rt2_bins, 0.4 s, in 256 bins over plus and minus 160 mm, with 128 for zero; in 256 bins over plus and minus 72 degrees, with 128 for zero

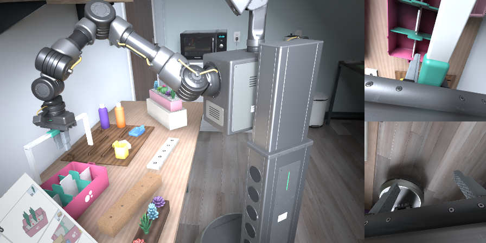R 505 -417 36, 0 0 -100, 0 -100 0, 110. L 166 705 186, 1 0 -100, 71 70 0, 21. Camera -721 677 604, 83 -39 -40, -44 -90 -4

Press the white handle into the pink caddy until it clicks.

0 128 128 128 128 128 128 0 90 138 117 128 128 128 216
